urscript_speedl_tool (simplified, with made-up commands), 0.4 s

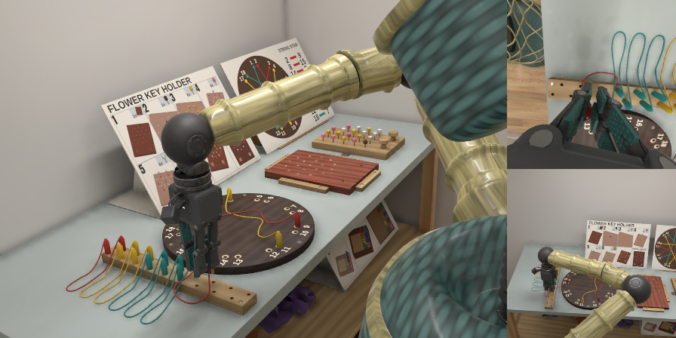R -127 540 880, 0 100 0, -70 0 72, 11. Camera 618, -3 39 92, 100 6 0

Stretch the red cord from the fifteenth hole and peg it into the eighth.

speedl(in_tool([-0.031, 0.006, -0.220, 0.01, 0.01, 0.00]), a=5)
rq_move(255)
